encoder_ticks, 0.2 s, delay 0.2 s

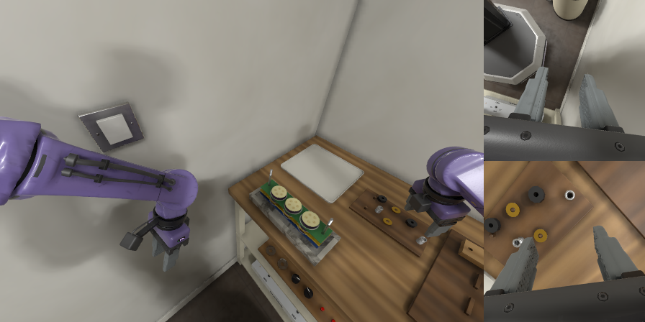R joints 144 104 51 122 -50 -147 -14, 366 -505 991, 1 -29 -96, -100 1 -1, 67. L joints 161 1 24 128 0 -70 12, 315 179 962, -29 29 -91, 71 71 0, 39. Torso joints 725. Base. Head -3 43. Camera 133 -5 1447, 73 -4 -68, -5 -100 0
3681,3234,2629,3434,1476,370,1884,67,3882,2055,2322,3502,2053,1251,2184,39,725,0,0,2048,2014,2537

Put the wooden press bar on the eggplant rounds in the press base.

3540,3306,2840,3180,1501,366,1893,67,3882,2054,2323,3502,2053,1251,2184,39,726,0,0,2048,2014,2536
